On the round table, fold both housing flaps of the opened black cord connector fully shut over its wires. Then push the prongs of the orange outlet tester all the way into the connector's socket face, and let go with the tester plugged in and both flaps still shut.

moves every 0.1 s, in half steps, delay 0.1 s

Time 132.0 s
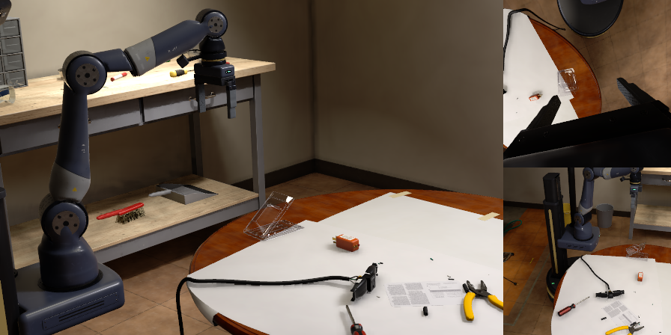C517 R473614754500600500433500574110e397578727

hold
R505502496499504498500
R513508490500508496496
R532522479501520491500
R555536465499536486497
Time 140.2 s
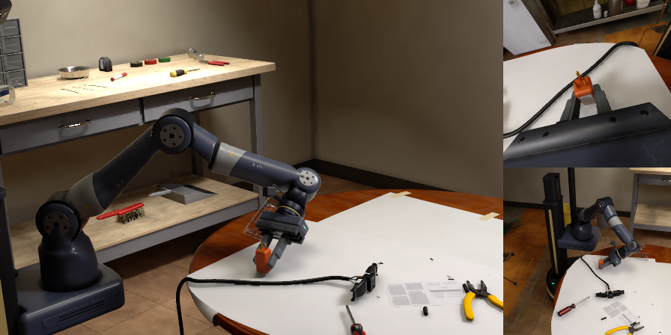C517 R499684670454558433417500556027e450614715

R498508501
R500508500
R500506500
R498498501
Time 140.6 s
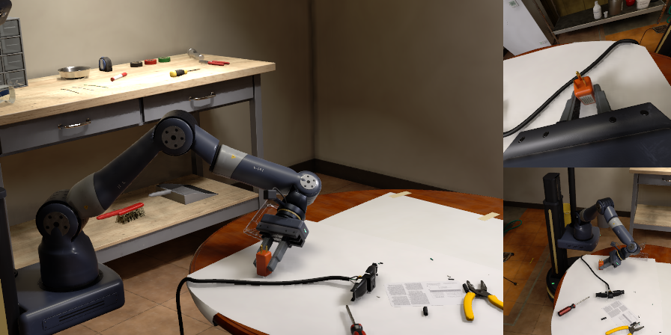C517 R499686671454557432417500556027e451615715

hold
hold
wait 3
R497498499500500500518
hold
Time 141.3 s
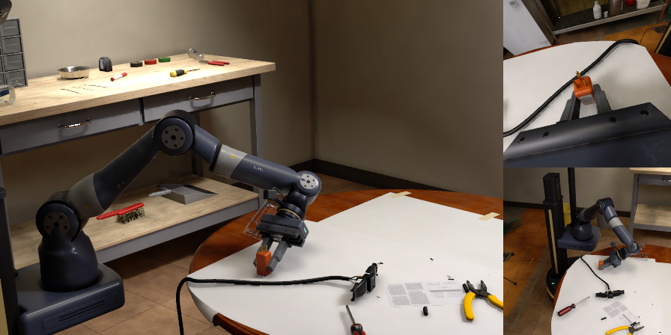C517 R499686671454557432417500556031e451614715

hold
R500500500
R500500500500500500521
R499496503
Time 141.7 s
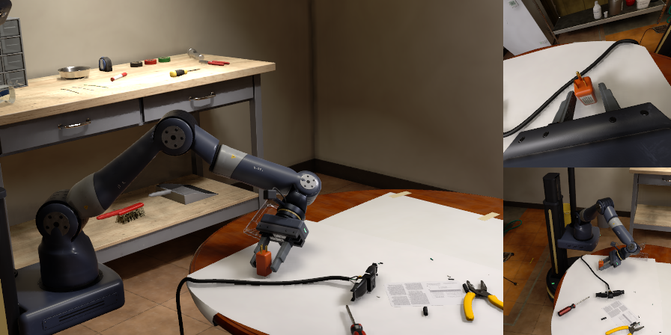C517 R499686670454557432417500556054e451615715

R502490506500500500534
R508480514
R513470521499500498535
R513456523502504493500
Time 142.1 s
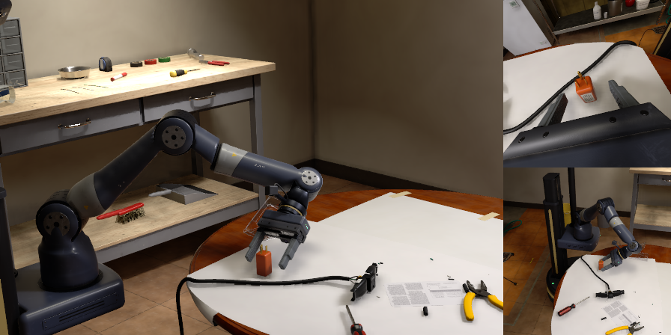C517 R501682673454557432417500556090e451614716

R514446520504508488520
R521442509505516474500
R526446496508524460500
R539456480511528451500
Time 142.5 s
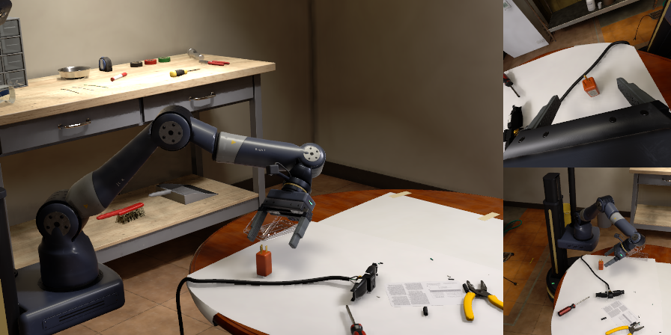C517 R506670675458568440426512566110e448611715

R555468470513532445500
R562480462514534443500
R567482458513534441500
R566490461511532442500
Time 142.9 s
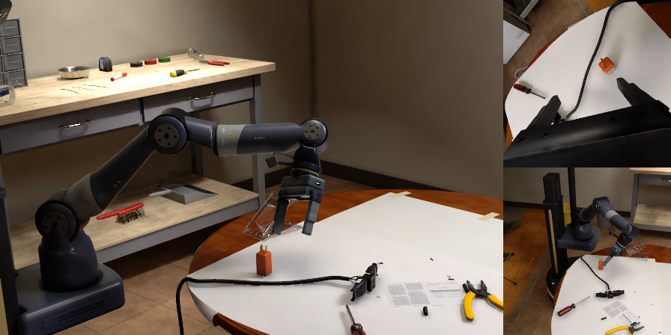C517 R519665668478587456454531584110e448613707

R570500459512534439500
R570508459513534441500
R573514456512534439500
R571516457512532439500
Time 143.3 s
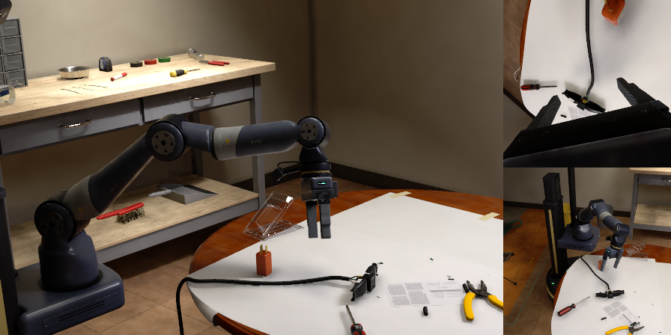C517 R535666659509594467493534594110e448614700

R571516457514534438500
R573514456514534438500
R571512457512534439500
R565512457511532442500
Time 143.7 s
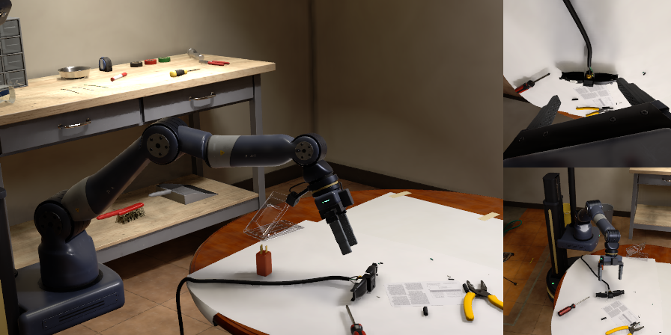C517 R551669649542585470531518593110e447615695

R558510462510528449500
R539506474507520463500
R522504485504512477500
R509500494
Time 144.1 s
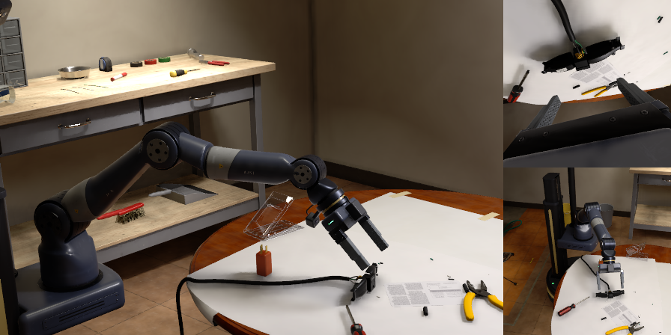C517 R561671643560573466549501587110e447617692

R502502499500502496500
hold
hold
R504506499
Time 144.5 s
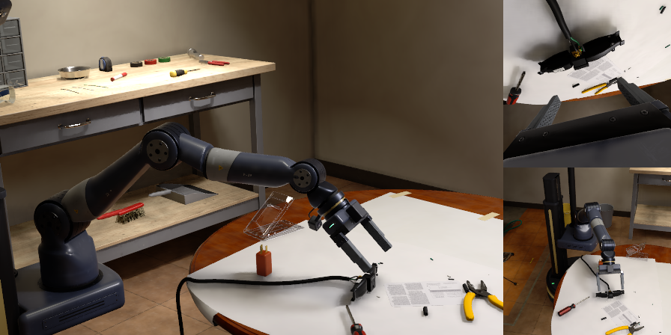C517 R561671643561572466549499587110e447617692

R509516496
R518532491499502503500
R525540488
R522546489500502500500
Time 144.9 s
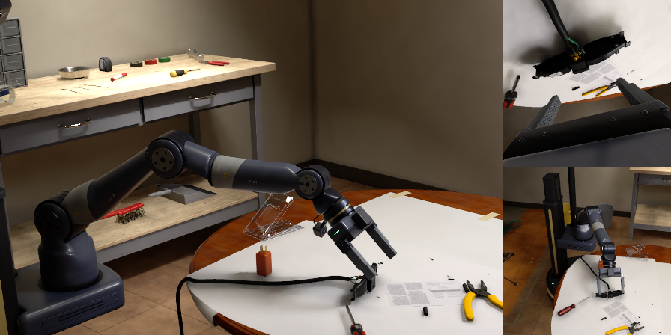C517 R565678641560572465550500587110e452625691

R514542492
R506538498
R496532501
R488520507
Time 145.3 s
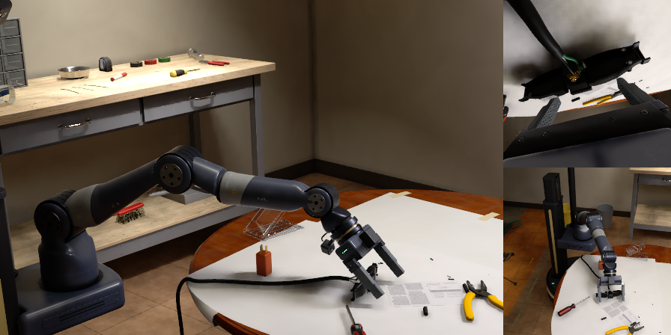C517 R567687640560572465551500586110e454630690

R479508513
R474502517
R472500517
R472498516
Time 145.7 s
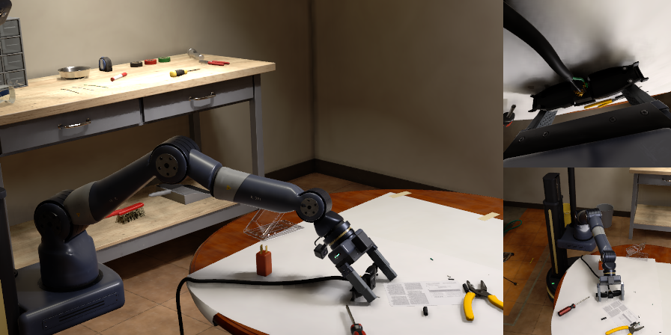C517 R562688643560572465551500586110e451623692

R472498516
R472498517
R472498517500502500491
R475498514
